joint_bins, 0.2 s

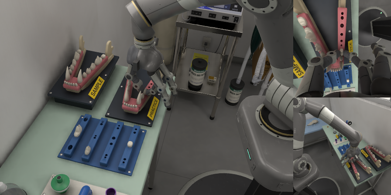R joints -29 31 -65 119 16 66 132, 447 -181 74, -6 4 -100, -90 43 8, 6, tips 0 -17 176, 30 95 176, 0 12 178, -30 94 176. Torso joints 705. Base. Camera 480 554 746, -4 -72 -70, -100 1 5

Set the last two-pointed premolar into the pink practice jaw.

128 128 128 128 128 128 128 0 128 127 128 128 128 128 128 131 130 128 128 128 128 128 128 128
